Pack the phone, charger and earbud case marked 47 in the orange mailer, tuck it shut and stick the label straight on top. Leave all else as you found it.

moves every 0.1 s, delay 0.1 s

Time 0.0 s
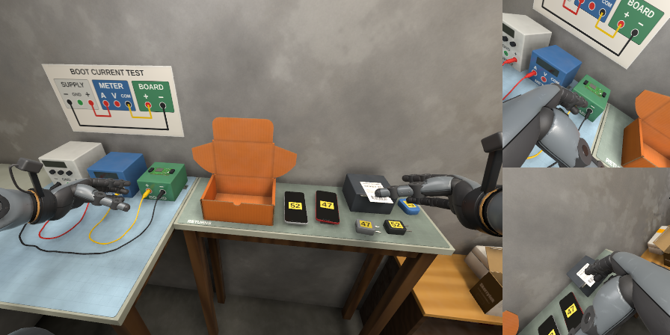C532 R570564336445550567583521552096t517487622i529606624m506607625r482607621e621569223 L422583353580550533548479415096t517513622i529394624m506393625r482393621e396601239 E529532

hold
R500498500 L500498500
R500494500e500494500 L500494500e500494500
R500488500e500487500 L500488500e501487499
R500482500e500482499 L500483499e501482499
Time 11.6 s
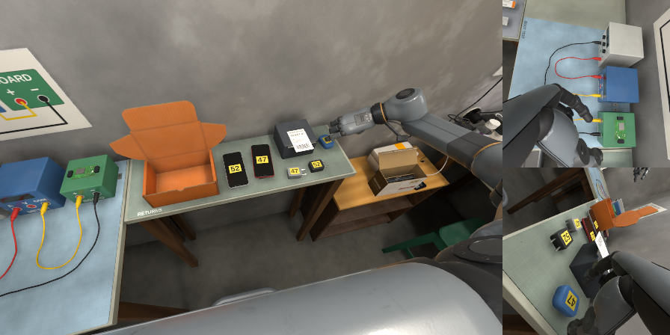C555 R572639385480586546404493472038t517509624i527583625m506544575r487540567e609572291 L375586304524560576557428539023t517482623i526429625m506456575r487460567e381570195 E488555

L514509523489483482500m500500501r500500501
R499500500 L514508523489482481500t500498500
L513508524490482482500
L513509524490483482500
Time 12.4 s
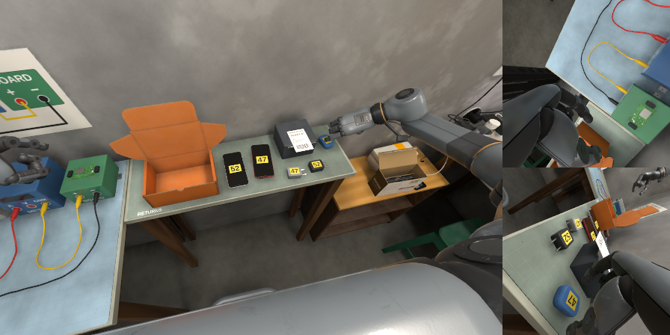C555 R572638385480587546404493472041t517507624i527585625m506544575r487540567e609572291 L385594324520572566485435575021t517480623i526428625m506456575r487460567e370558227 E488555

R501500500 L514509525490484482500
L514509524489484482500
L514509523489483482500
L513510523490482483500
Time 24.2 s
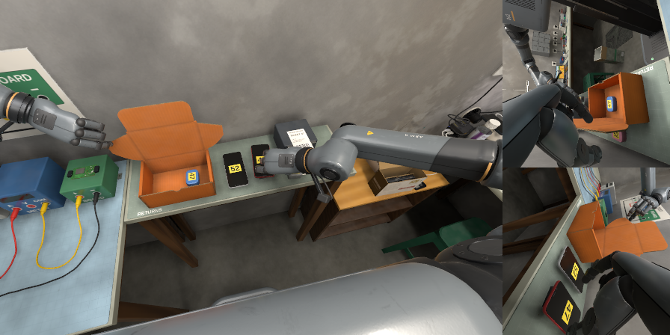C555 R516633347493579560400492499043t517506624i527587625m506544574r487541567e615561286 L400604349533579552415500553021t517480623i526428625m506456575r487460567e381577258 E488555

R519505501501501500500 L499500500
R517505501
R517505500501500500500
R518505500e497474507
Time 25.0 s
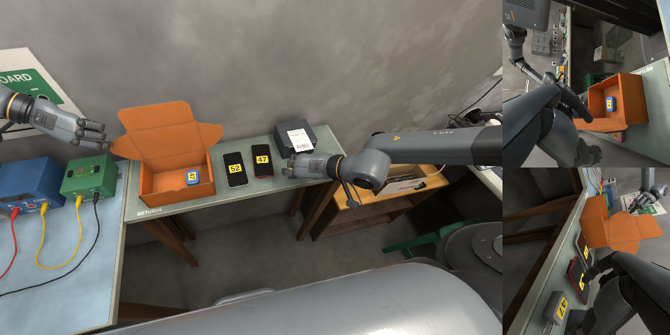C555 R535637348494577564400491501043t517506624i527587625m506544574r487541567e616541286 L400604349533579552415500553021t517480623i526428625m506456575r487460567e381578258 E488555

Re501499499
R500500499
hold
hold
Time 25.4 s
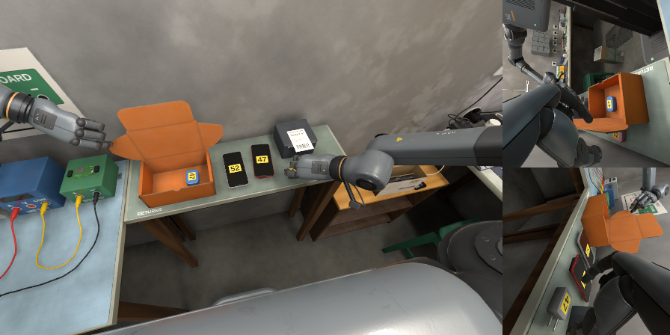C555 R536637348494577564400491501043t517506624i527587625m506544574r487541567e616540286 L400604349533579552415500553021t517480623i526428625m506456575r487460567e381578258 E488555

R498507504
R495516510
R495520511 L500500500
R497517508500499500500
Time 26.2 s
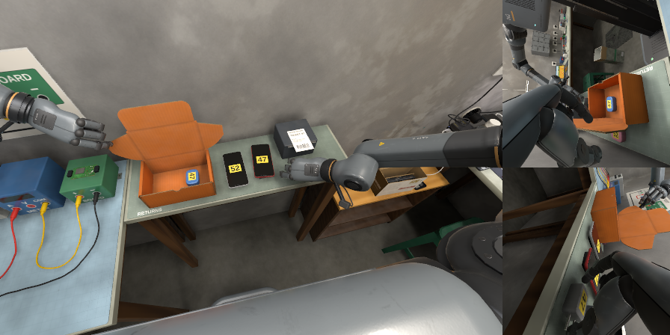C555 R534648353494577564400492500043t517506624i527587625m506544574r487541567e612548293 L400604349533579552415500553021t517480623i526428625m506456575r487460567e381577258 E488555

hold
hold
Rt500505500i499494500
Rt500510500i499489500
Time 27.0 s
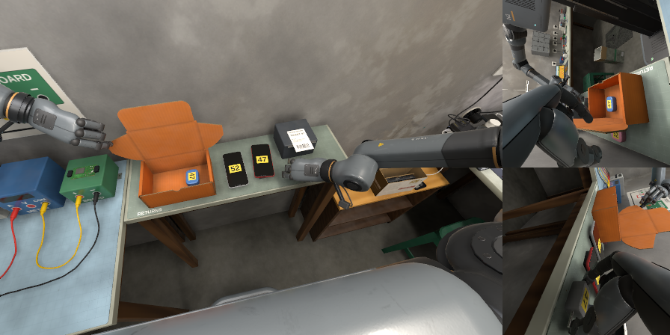C555 R534648353494577564400492500032t516512624i526577626m506544574r487541567e612549293 L400604349533579552415500553021t517480623i526428625m506456575r487460567e381577258 E488555

Rt501512498i499488497m500500497r500500497
Rt501516498i499486497r500500497
Rt502519498i499485497m500500497r500500497
Ri499484497m500500497r500500497
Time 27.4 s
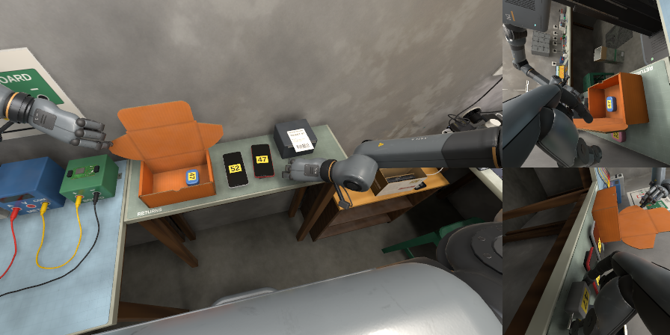C555 R534649353494577564400492500032t515511623i526575625m506544572r487541564e612549293 L400604349533579552415500553021t517480623i526428625m506456575r487460567e381578258 E488555

Rm500500497r500500497
Rt504518498m500500497r500500497
R500499500
R498490497m500500497r500501497
R495479493500501500500
R490479493500502500500m500500497
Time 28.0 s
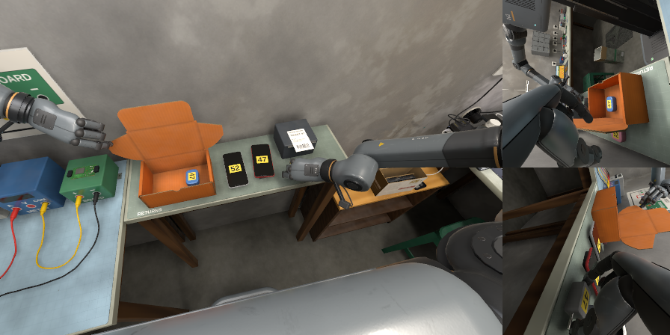C555 R534647353494577564400491500032t515511624i526575625m506544567r487541559e613548292 L400604349533579552415500553021t517480623i526428625m506456575r487460567e381578258 E488555

R485487494500502501500m500501498r500501499e505509491
R483492497500502501500e502516495
R482493500500502501500
R483494500500502500500
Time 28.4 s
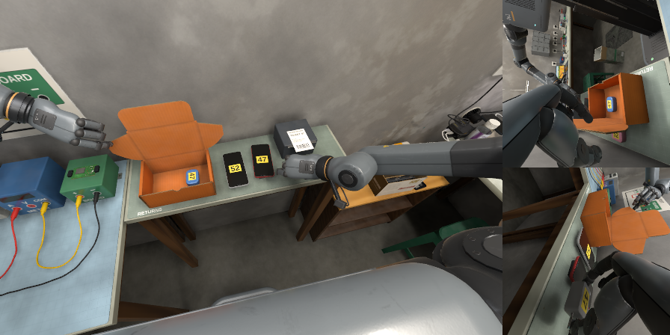C555 R527640350495577563401490504032t515511624i526575625m506545564r486542557e615551288 L400604349533579552415500553021t517480623i526428625m506456575r487460567e381578258 E488555

R480492499500503500500
R468487497500504500500
R455482497499506500500
R450482497498508500500e470497539
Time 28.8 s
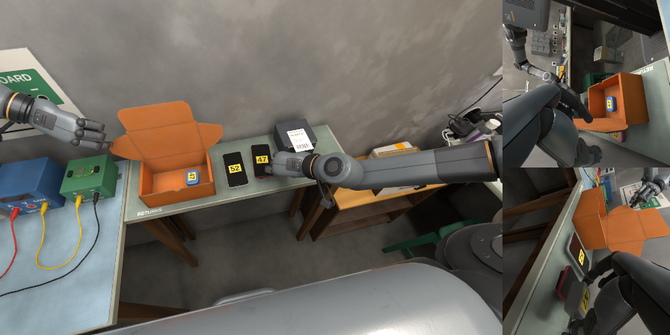C555 R517636350497578563401490507032t515511624i526575625m506545564r486542557e611550295 L400604349533579552415500553021t517480623i526428625m506456575r487460567e381578258 E488555

R448482496498510501500e464500540
R447481498498514501500e457505540
R447482500496518501500e450508539
R447483501495522502500e440509537
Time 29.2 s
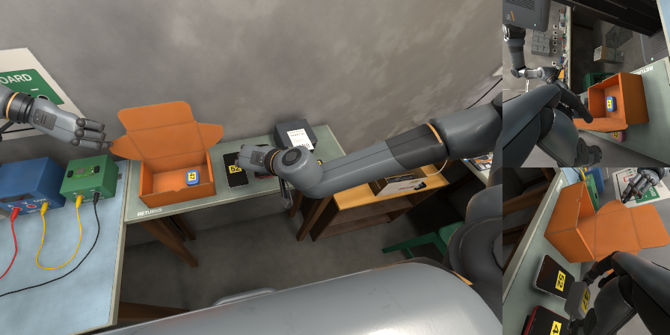C555 R496629348506580560403490523032t515511624i526575625m506545564r486542557e596550311 L400604349533579552415500553021t517480623i526428625m506456575r487460567e381578258 E488555

R446483502495524503500e433510532
R445486502496524503500e432512524
R445490501496522502500e431514516
R444496500497518502500e432515508
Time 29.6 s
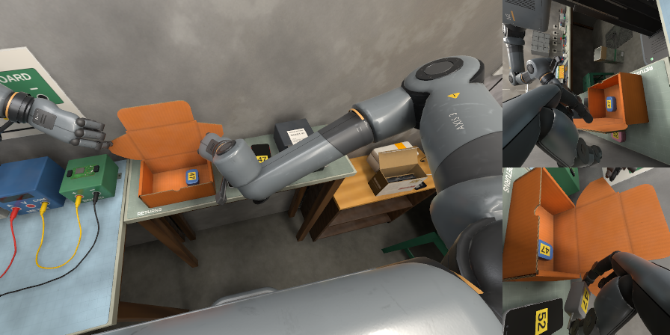C555 R474623349523584549417491555032t515511624i526575625m506545564r486542557e569554325 L400604349533579552415500553021t517480623i526428625m506456575r487460567e381577258 E488555

R443501498497515502500e434517500
R444503498498513502500e437516493
R447505498498512503500e439515487
R454505499498510503500e449506486
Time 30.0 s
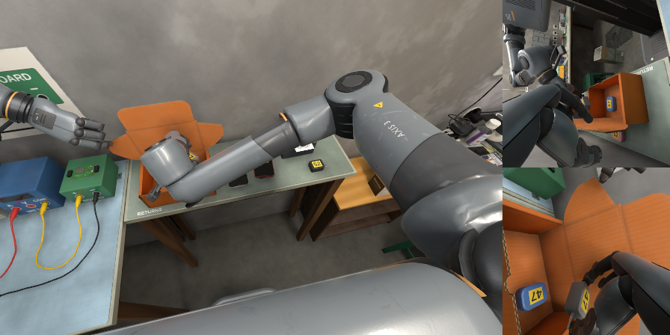C555 R450623348532587538432494573032t515511624i526575625m506545564r486542557e539561326 L400604349533579552415500553021t517480623i526428625m506456575r487460567e381577258 E488555

R465504499499507502500e461500487
R481502500
R495500501500501502500
hold
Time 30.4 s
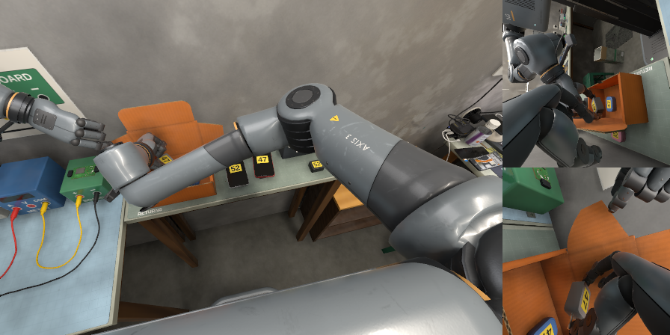C555 R435625347535588532441494580032t515511624i526575625m506545564r486542557e522563321 L400604349533579552415500553021t517480623i526428625m506456575r487460567e381578258 E488555

hold
Rt505518498
L500500500
R497506497500502500500 L499500500
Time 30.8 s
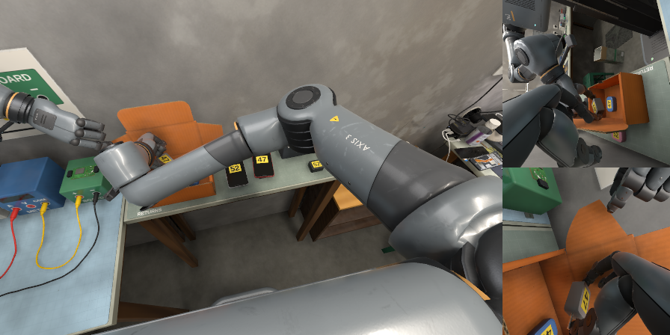C555 R435625347534588532441494581032t516511624i526575625m506545564r486542557e522563321 L400604349533579552415500553021t517480623i526428625m506456575r487460567e381578258 E488555

R495516493500505500500
R495526493500506500500
R497533496
R499534499e493514491
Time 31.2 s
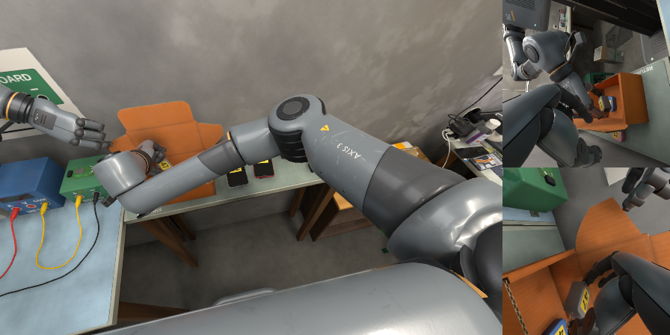C555 R433632345536588530446494584032t517511624i526575625m506545564r486542557e518567317 L400604349533579552415500553021t517480623i526428625m506456575r487460567e381577258 E488555

R501530500e494511493
R501523500
R501517500 L501499499
R500511499t501509499i499492499 L501499500
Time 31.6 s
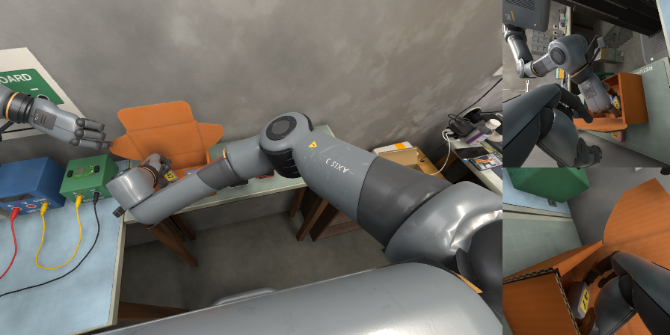C555 R433645345536588529447494584032t517511624i526575625m506545564r486542557e515573314 L400604349533579552415500553021t517480623i526428625m506456575r487460567e381577258 E488555

Rt499500500i500499500
Rt500499500i500501500
Rt501498500i500502500
Rt501498500i500503500
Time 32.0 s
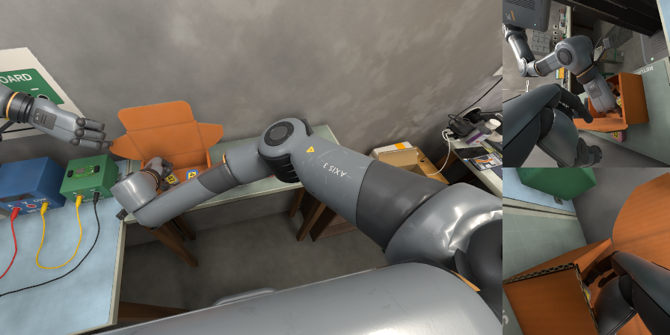C555 R433648345536588530446494584034t516510624i526576625m506545564r486542557e515574313 L400604349533579552415500553021t517480623i526428625m506456575r487460567e381577258 E488555

Rt500497500i500503500
Rt500499500i500505500m500499505r500499504
Rt500501500m500499507r500499505
Rt500502500m500499507r500499505
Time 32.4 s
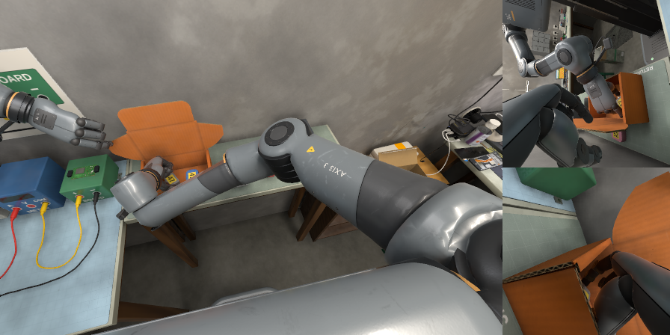C555 R433648345536588530446494584038t517508624i527581625m506544567r487542559e515574313 L400604349533579552415500553021t517480623i526428625m506456575r487460567e381577258 E488555

Rm500500506r500499505
Rr500499505
hold
hold
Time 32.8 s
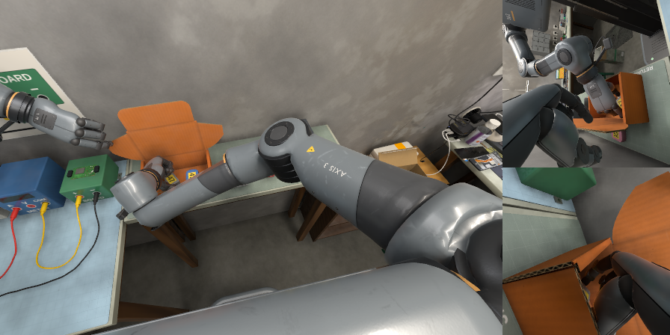C555 R433648345536588530446494584037t517509624i527582625m506543574r487540566e515574313 L400604349533579552415500553021t517480623i526428625m506456575r487460567e381577258 E488555

R500486500m500500501 L492501497
R500472500 L485501495
R500460500e506480511 L488500496
R505455500t500497500i500504500e510476514 L496500498
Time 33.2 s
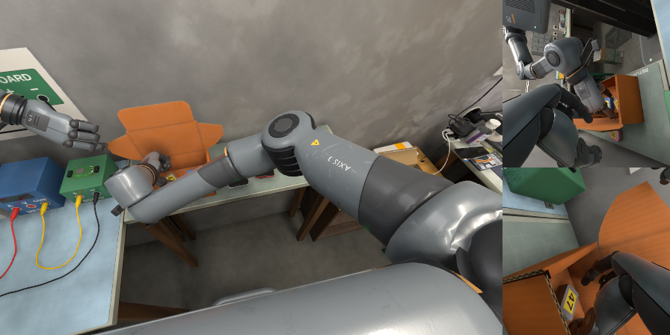C555 R433640344536589530446494584037t517509624i527582625m506543575r487540566e516572315 L396604348533579552415500553021t517480623i526428625m506456575r487460567e380577257 E488555

R521462501499498500500t500492500i501509500
R540476503499496500500t500488500i501512500 L502500501
R550486505497494501500t500491500
R554492506496491501500e563488515
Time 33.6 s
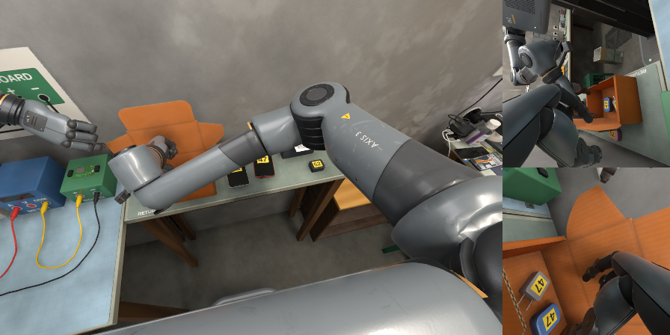C555 R445625345534589530443494582052t517500624i528593625m506543575r487540566e528563323 L396604348533579552415500553021t517480623i526428625m506456575r487460567e380577257 E489555

R554496507495487501500e569486509
R553499508493484502500e574485501 L500500499
R553500509491482502500e575483493
R553501510491480502500e572479485 L500499499
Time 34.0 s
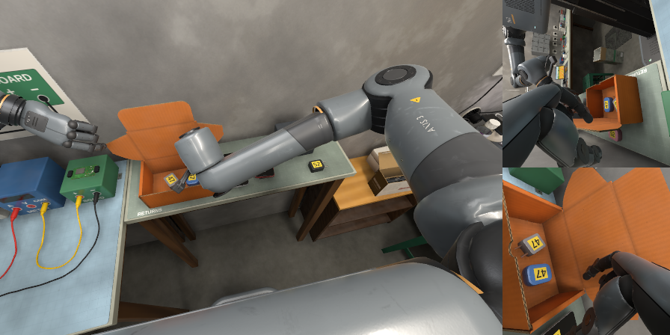C555 R470623349523593528424499565055t517497624i528595625m506543575r487540566e566556326 L396605348533579552415500553021t517480623i526428625m506456575r487460567e380577257 E488555

R552506512491479503500e566480478
R551511515490478503500e555480476
R547517519490477503500e540477479
R542521521490478504500
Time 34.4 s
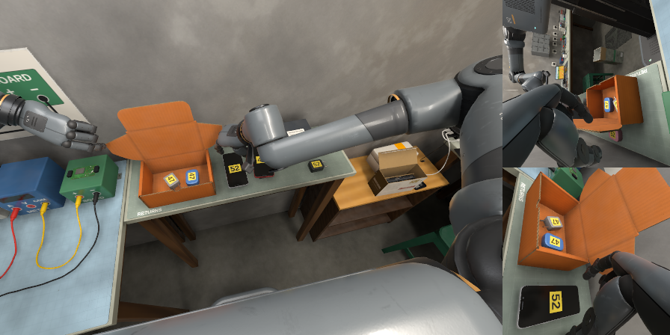C555 R489626354512597522409502541055t517497624i528595625m506543575r487540566e586549318 L395604348533579552415500553021t517480623i526428625m506456575r487460567e380576257 E488555

R530517518493484503500
R517512511496490502500
R511509507497492501500e486477506
R510508506496493501500e477467509
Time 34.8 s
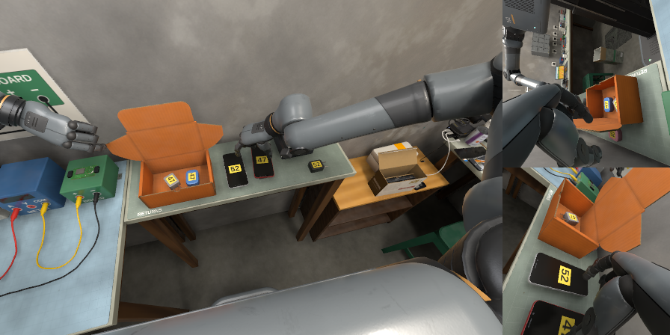C555 R500634360503599515402500520055t517497624i528595625m506543575r487540566e591540315 L395605348533579552415500553021t517480623i526428625m506456575r487460567e380577257 E488555

R513507511498495500500e482479507
R514508511498494500500e500505501
R516511507496492501500e511525498 L501501501
R515510505495491501500 L502500501
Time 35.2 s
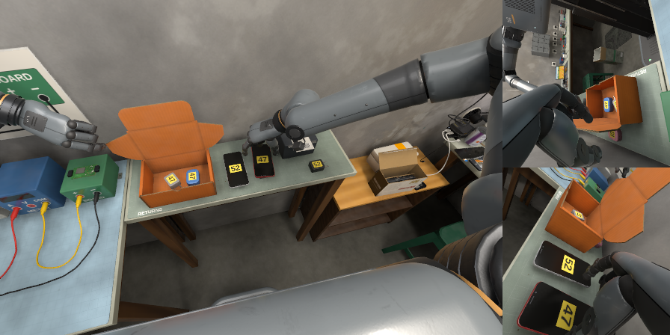C555 R506637365501599512401500510055t517497624i528595625m506543575r487540566e586533317 L396604348533579552415500553021t517480623i526428625m506456575r487460567e380577257 E489555

R510506504497494501500
hold
R499499499
hold
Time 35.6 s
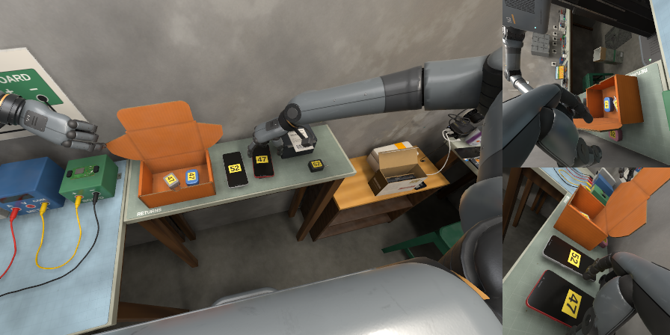C555 R508639366499600509400499504055t517497624i528595625m506543575r487540566e589541316 L396604348533579552415500553021t517480623i526428625m506456575r487460567e380577257 E488555

hold
R500501500 L500500499
R501501500 L501499500
hold
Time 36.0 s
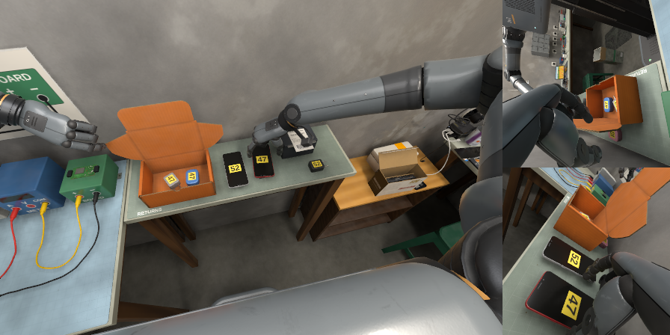C555 R508639366499600509400499503055t517497624i528595625m506543575r487540566e589541316 L395604348533579552415500553021t517480623i526428625m506456575r487460567e380577257 E488555

L501500501
L500500500
hold
hold
R499505501500499500500
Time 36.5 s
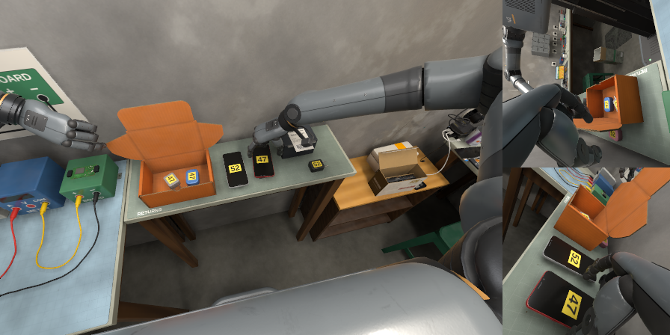C555 R508639366499600509400499504055t517497624i528595625m506543575r487540566e589541316 L396604348533579552415500553021t517480623i526428625m506456575r487460567e380577257 E488555

R496513502
R496517502
R498516502
R500514501
